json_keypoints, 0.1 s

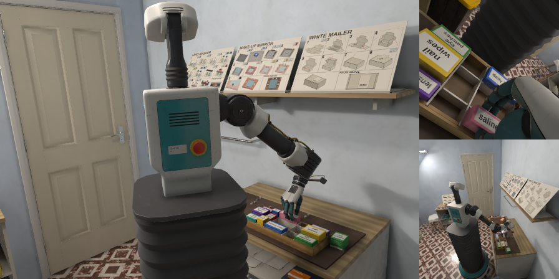R 228 -504 65, 2 3 -100, -48 88 1, 24, tips 15 27 124, 24 66 125, 7 66 125, -10 43 56, -22 42 51. Base. Camera -891 97 699, 96 -20 -21, -22 -97 -6
{"arm": {"points": [225.4, -507.0, 185.4, 238.6, -523.4, 65.2, 217.6, -484.5, 65.7], "thumb": [15.3, 27.0, 124.2], "index": [23.8, 66.1, 125.0], "middle": [6.7, 66.2, 125.1], "ring": [-10.1, 43.1, 55.8], "little": [-21.8, 41.8, 50.7]}, "base": [0.0, 0.0, 0.000]}

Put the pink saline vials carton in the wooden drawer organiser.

{"arm": {"points": [224.0, -504.4, 179.5, 234.6, -516.5, 59.7, 220.5, -490.3, 59.5], "thumb": [15.9, 36.0, 122.2], "index": [23.1, 61.3, 123.9], "middle": [6.5, 62.2, 123.3], "ring": [-10.2, 43.4, 55.6], "little": [-21.2, 41.0, 51.3]}, "base": [0.0, -0.1, 0.000]}
